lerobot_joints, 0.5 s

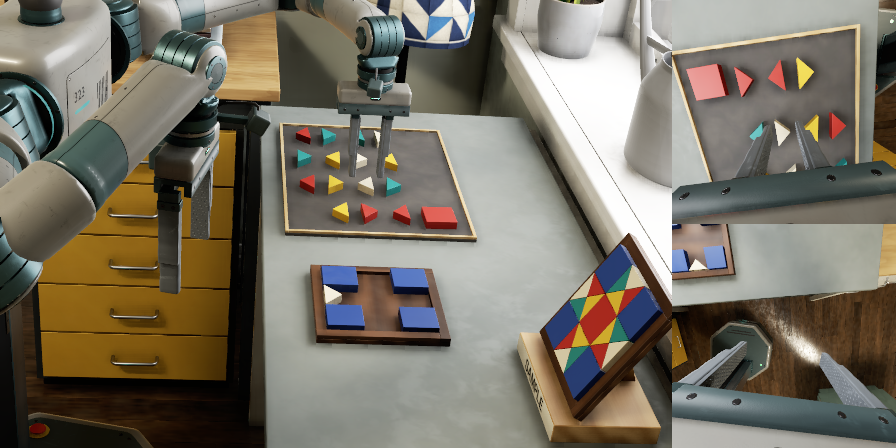R joints 108 70 -73 132 -61 110 -111, 380 -351 228, 0 0 -100, 0 -100 0, 128. L joints 95 58 -93 115 93 -90 -19, 538 319 58, 0 -1 -100, -97 -24 0, 41. Torso joints 636. Camera 707 -1547 967, -10 87 -48, 98 16 8
{"right_j1.pos": 108.0, "right_j2.pos": 69.5, "right_j3.pos": -72.5, "right_j4.pos": 131.9, "right_j5.pos": -61.0, "right_j6.pos": 110.2, "right_j7.pos": -111.3, "right_grip.pos": 100, "left_j1.pos": 95.3, "left_j2.pos": 57.9, "left_j3.pos": -92.6, "left_j4.pos": 114.9, "left_j5.pos": 93.4, "left_j6.pos": -90.2, "left_j7.pos": -19.1, "left_grip.pos": 32, "t1.pos": 636.2}

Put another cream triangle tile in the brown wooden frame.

{"right_j1.pos": 108.0, "right_j2.pos": 69.5, "right_j3.pos": -72.6, "right_j4.pos": 131.9, "right_j5.pos": -61.0, "right_j6.pos": 110.2, "right_j7.pos": -111.3, "right_grip.pos": 100, "left_j1.pos": 94.4, "left_j2.pos": 59.9, "left_j3.pos": -92.9, "left_j4.pos": 114.4, "left_j5.pos": 92.2, "left_j6.pos": -89.8, "left_j7.pos": -21.6, "left_grip.pos": 32, "t1.pos": 636.2}
